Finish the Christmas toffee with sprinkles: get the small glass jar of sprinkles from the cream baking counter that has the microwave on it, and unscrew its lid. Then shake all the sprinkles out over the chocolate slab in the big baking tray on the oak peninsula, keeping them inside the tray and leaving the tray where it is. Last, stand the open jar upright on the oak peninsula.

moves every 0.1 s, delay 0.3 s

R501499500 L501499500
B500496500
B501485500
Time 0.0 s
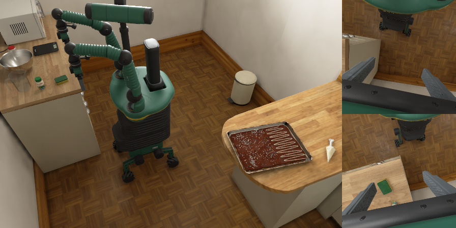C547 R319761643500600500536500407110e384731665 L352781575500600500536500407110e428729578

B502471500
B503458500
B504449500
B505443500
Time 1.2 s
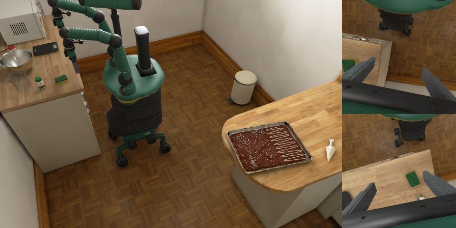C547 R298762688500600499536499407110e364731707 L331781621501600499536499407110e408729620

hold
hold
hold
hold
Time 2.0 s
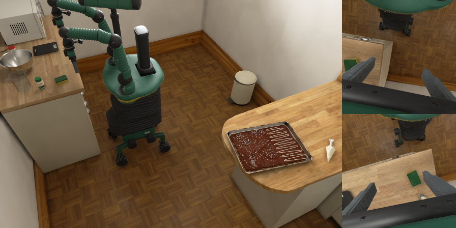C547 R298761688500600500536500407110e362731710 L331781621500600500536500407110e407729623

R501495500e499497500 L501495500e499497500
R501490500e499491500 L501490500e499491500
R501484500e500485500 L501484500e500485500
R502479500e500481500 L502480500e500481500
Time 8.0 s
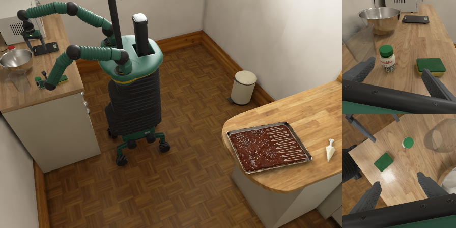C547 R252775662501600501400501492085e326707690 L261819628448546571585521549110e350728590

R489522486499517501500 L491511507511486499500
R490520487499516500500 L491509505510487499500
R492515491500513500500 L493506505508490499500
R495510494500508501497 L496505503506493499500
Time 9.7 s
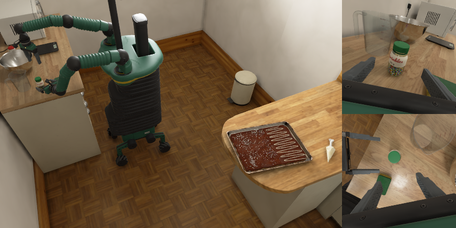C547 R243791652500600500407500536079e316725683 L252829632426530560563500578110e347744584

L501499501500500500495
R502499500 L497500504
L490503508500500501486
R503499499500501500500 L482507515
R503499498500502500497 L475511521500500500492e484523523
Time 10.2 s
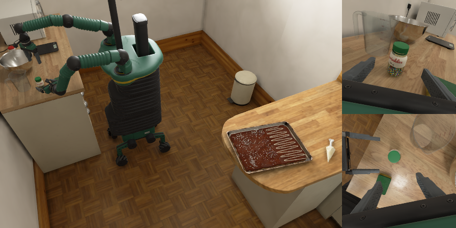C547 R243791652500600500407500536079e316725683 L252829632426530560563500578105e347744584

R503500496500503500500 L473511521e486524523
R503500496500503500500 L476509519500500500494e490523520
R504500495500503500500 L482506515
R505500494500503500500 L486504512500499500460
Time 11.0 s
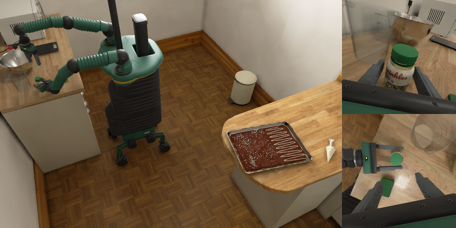C547 R244792648500600500409500542076e316727681 L235836644426529561563499577061e340758596

R503500498500502501500 L501497500
R503499499 L501495500
L501490501
L501484501
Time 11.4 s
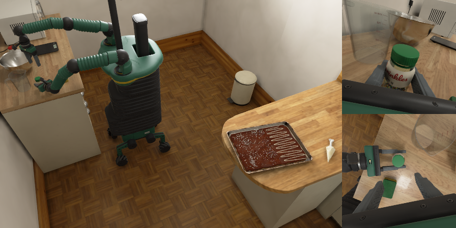C547 R245793646500600500411500545073e315729680 L235836645426529560563499578051e339759597

L502476500
L502467500
L502467500
L502474501
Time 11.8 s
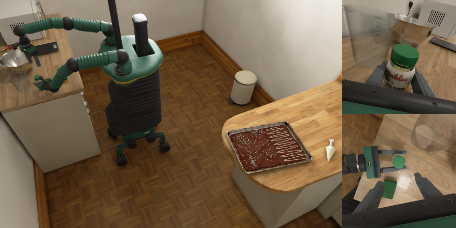C547 R245792646500600500411500546073e316728679 L234832645426529560563499578051e340756597

L501485501
L501493501
hold
hold
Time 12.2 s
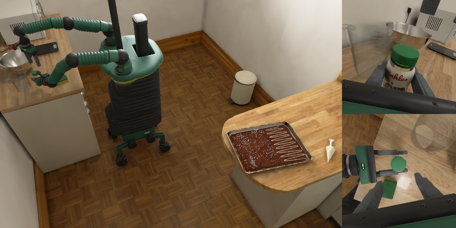C547 R245792646500600500411500546073e316728679 L235820645426529560563500578051e341746595

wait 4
L502498500
hold
hold
R503499500 L502498500
R506500498 L507498498
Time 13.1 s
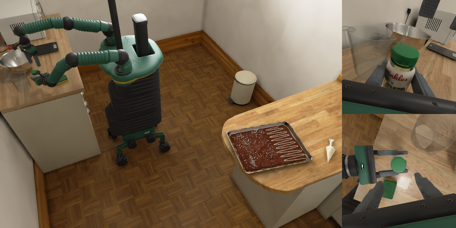C547 R245792646500600500411500546073e316728679 L235820645426529560563499578051e342745595

R510502495 L514498496
R515505491 L523498493
R519507488500501500500 L530498491
R523509484 L533498490e509486488
R524510482 L531497491e508487490
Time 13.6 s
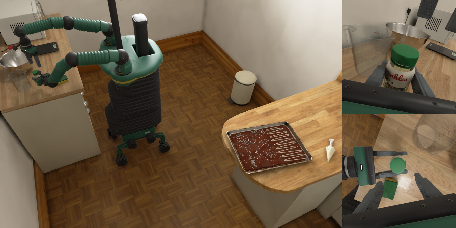C547 R247794644500600500411500546073e319724678 L238820643425529560563500578051e344742592

R522512484 L524498493
R518513488 L517499496
R512515493 L508498499
R506516497
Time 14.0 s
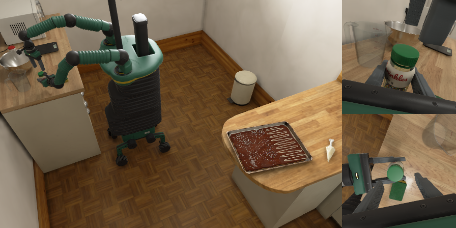C547 R256798637500600500412500547073e325719674 L251820639425529560562500578051e348736587

R503514500
R502509501499500500460 L501499501
R501504501500500500460
R501501501500500500460
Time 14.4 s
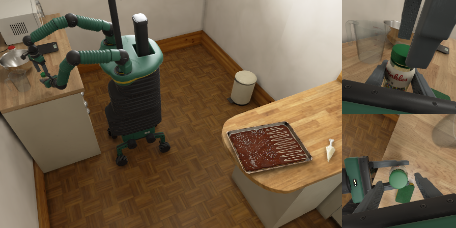C547 R260805634500600501412500547073e326719673 L254820638426529560563499578051e348735587

hold
R502499501500498500500
R501499501500489500500
R502498501500477500500
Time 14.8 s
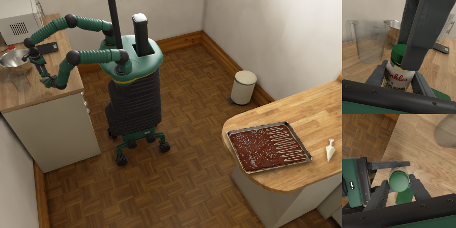C547 R260808634500600500412500547042e326720672 L254820638426529560563500578051e348735586

R502498502500461500500
R502499501500449499500
R502499501500444499500 L501498502
R502499501500444500500
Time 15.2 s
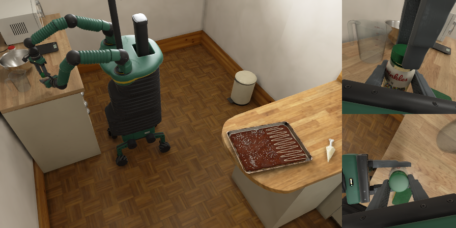C547 R260808634500600500406500533042e325719673 L254820638424529559561500579051e348735586

R502498501500444500500
R502498501500444499500
R502498501500445499500
R502499501500445499500
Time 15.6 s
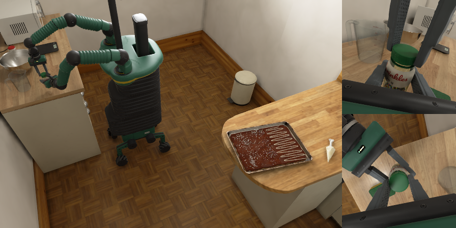C547 R259808634499600500409500458042e324719676 L254820638425529560563500578051e348736586

R502499501500445499500
R503498502500445500500
R503498502500445500500
R503498502501444500500
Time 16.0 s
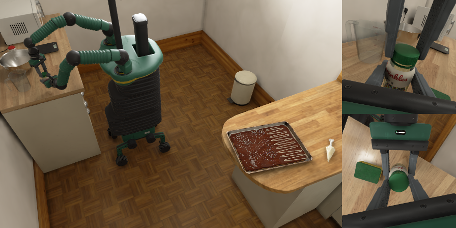C547 R259807634500600500479500402042e321719680 L254820638425529560563500578051e348736586

R502499502501444499500e491508508
R502499502501445499500
R502499502500445500500
R502499502500445500500
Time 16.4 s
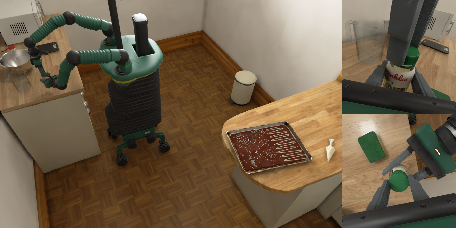C547 R260807634499600500557500418042e318720683 L254820638425528560563500578051e348736586

R502498502501445500500 L501498500500500500500
R502498502501445500500
R502498502500445500500
R501498502500444500500
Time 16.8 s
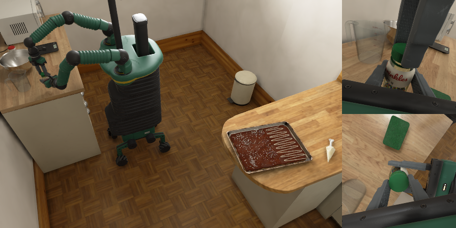C547 R260807634500600500599500485042e316721686 L254820639425529560563500578051e348735587

R501498502500444500500 L501498500
R501497502500445500500
R501497502500445500500
R501497502500448500500e493510506
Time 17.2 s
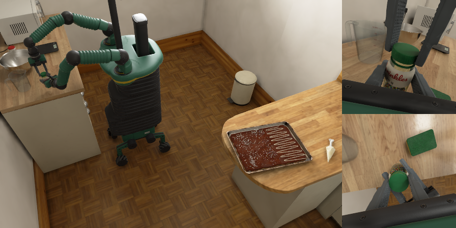C547 R260807633500600500584500554042e315722688 L254820638425529560563500578051e348735587

R501496501500462500500
R501496501500478501500
R502497501500491500500
R502497501500497500500
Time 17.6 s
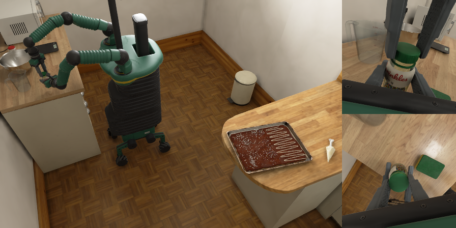C547 R260806634501600500520500598042e312724691 L254820638425529560563500578051e348735587

hold
L501498501
hold
hold
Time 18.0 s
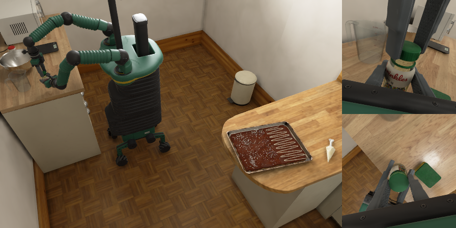C547 R260806634500600500500500600042e312725691 L254820638425529560563500578051e348735586

R502494501 L501500501
R502490501499501500500 L501501501
R501488500499502501500 L502501501
R501487501500504500500 L503501500499500500500
R501489501500508500500 L508500495
R501494501500513500500 L515498489
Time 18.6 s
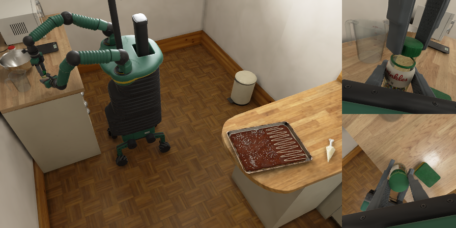C547 R260804634500600500500500600042e312724692 L254821638426529560563500578051e348736586

R502500500500516500500 L525497481
R502505500500517500500 L533496474
R502510500500514500500 L538490471501501500500
R502514500500511500500 L540486470
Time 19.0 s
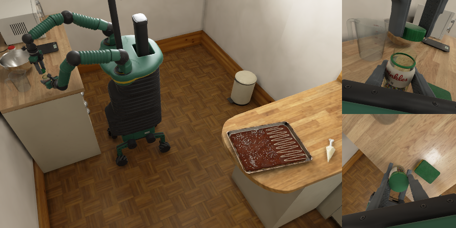C547 R259800634500600499512501599042e313722691 L257821636425530560563501578051e349735585

R502522501500512501500 L538482472
R501529502500515501500 L533481475
R500533502500518500500 L525484482
R500535501500519500500 L517489489
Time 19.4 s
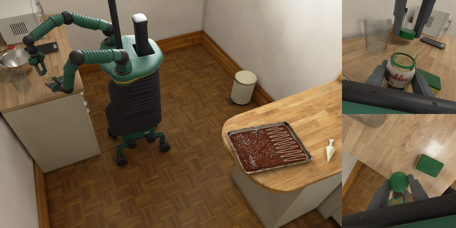C547 R260805634500600500533500594042e313723690 L272818624425529560563500578051e358728577

R500536501500519501500 L508495495
R501535501499519501500
R501534502499519500500 L501498501
R501532502500518500500
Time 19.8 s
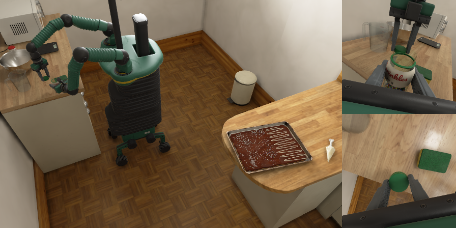C547 R260819634500600500556500583042e311728689 L283812615426529560563500578051e366721574

R501524502500515500500
R501517501500512501500
R500514501
R501514501500502500500
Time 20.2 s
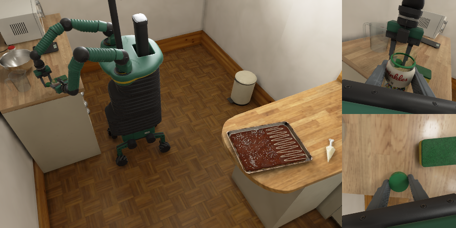C547 R260835634500600500576500565042e310735686 L283812615426529560563500578051e366721574

R501513501
R501511501
R501507502
R501501502499500500523
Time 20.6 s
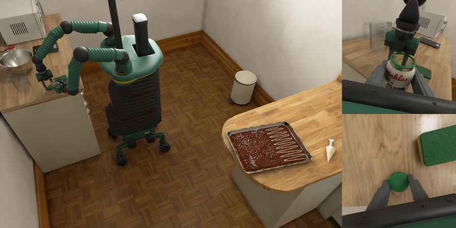C547 R260842634500600501583500556042e309739684 L283812615426529560563500578051e366720574

hold
R500498501500500500519
R500495501
R501493501500500501503
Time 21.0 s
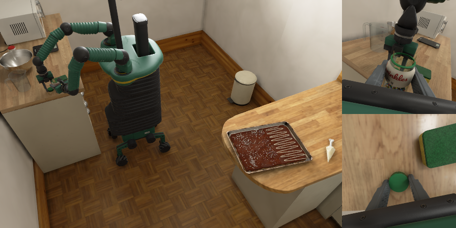C547 R260846634500600500583500555058e308741684 L283812615426529560563500578051e366721574

R502486501498502501500
R502478501496505500505
R501466502493509500500
R502457505491512500500
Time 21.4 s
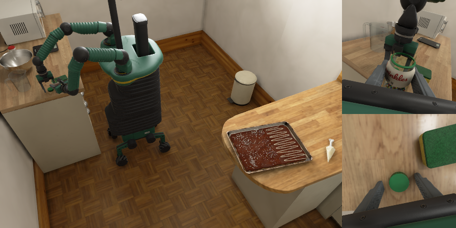C547 R259844634499600500583501555072e309739685 L283812615426529560563500578051e366721574

R506455515490513500500e507461535
R509459527490514500500
R511464537490513500500
R512469542490512500503
